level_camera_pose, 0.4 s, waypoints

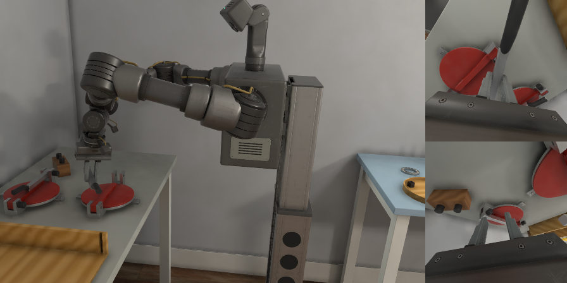R -499 550 1433, -43 84 -33, 69 8 -72, 37. L -389 558 1197, -14 99 -2, -89 -13 -44, 19. Base. Camera 688, 1 33 95, 100 -4 0
R375637608457584467569508428037 L403639549486599498411487456019 B500500500

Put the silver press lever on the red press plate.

R355644628438571466548500413037 L410643576480598503402480507000
